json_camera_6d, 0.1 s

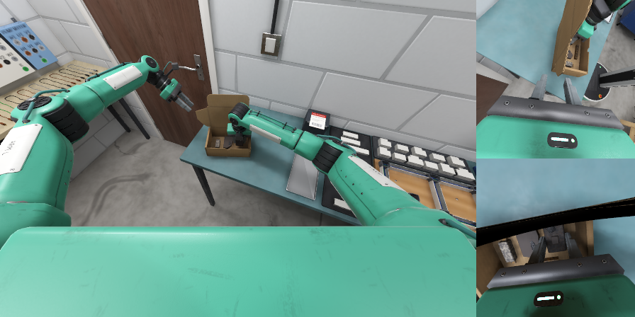R 8 -93 831, 1 41 91, 100 4 -3, 39. L -229 -245 746, 64 54 56, -3 74 -67, 35. Base. Head 0 56. Camera 671, 0 -55 -83
{"right": {"position": [0.008, -0.093, 0.831], "rotation": [0.045, -0.913, 0.406, 0.999, 0.036, -0.030], "gripper": 0.039}, "left": {"position": [-0.229, -0.245, 0.746], "rotation": [0.771, -0.409, -0.488, -0.034, 0.739, -0.673], "gripper": 0.035}, "base": [0.000, 0.000, 0.000], "head": [-0.001, 0.978]}

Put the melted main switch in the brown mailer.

{"right": {"position": [0.009, -0.085, 0.842], "rotation": [0.043, -0.914, 0.404, 0.999, 0.035, -0.027], "gripper": 0.036}, "left": {"position": [-0.229, -0.245, 0.746], "rotation": [0.770, -0.410, -0.489, -0.035, 0.738, -0.673], "gripper": 0.035}, "base": [0.000, 0.000, 0.000], "head": [-0.002, 0.979]}
